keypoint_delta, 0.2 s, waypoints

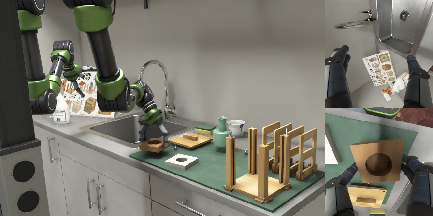R -60 500 1463, 0 100 0, -84 0 55, 88, tips 0 -53 145, 12 53 147, -12 53 147. L -377 268 1772, 51 54 67, -54 80 -24, 126, tips 0 75 145, 12 -74 147, -12 -74 147. Base. Camera 559, -1 23 97, 100 5 0

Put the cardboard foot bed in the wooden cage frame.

R533459466486499507514499493t500516500i500487500m500487500 L500500500i500500500m500500500 B500500500
